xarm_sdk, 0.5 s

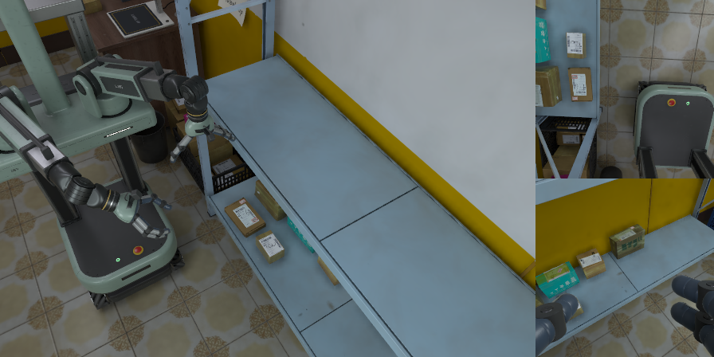R 629 138 787, 41 71 -57, 87 -50 0, 72, tips 0 -45 146, 12 44 146, -12 44 146. L 481 339 833, 0 0 -100, 0 -100 0, 126, tips 0 102 126, 12 -102 129, -12 -102 129. Camera 1366 13 1807, -54 35 -77, 53 85 2
right.set_servo_cartesian([629.4, 138.0, 786.8, -179.7, -55.1, 59.9])
right.set_gripper_position(483)
right.move_thumb(0.0, -45.1, 145.7)
right.move_index(11.5, 43.7, 146.5)
right.move_middle(-11.5, 43.7, 146.5)
left.set_servo_cartesian([480.9, 339.5, 833.2, 179.9, 0.0, 0.0])
left.set_gripper_position(850)
left.move_thumb(0.0, 101.6, 125.7)
left.move_index(11.5, -102.2, 128.8)
left.move_middle(-11.5, -102.2, 128.8)

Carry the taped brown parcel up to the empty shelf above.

right.set_servo_cartesian([629.5, 137.7, 731.6, -179.6, -55.1, 59.9])
right.set_gripper_position(485)
right.move_thumb(0.0, -45.4, 145.8)
right.move_index(11.5, 44.0, 146.8)
right.move_middle(-11.5, 44.0, 146.8)
left.set_servo_cartesian([480.9, 340.2, 777.9, 180.0, 0.0, 0.0])
left.move_thumb(0.0, 101.7, 125.5)
left.move_index(11.5, -102.6, 128.5)
left.move_middle(-11.5, -102.6, 128.5)
